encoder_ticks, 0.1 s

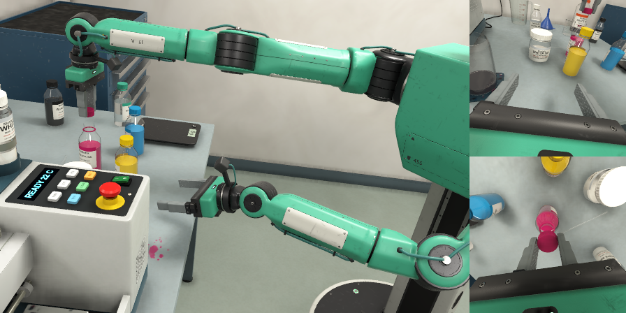R joints 94 41 -74 2 -109 93 -164, 664 -748 189, -1 0 -100, 82 57 -1, 33. L joints 52 -18 -71 58 -154 19 18, 616 -414 92, 44 -86 -25, -89 -46 1, 96. Torso joints 543. Camera 1129 266 650, -64 -62 -46, -73 67 11
3113,2510,1206,2066,811,3107,181,33,2642,1838,1242,2705,298,2263,2254,96,543

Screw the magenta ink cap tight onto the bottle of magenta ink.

3062,2615,1223,2296,830,3115,296,0,2642,1837,1242,2705,296,2264,2254,96,543
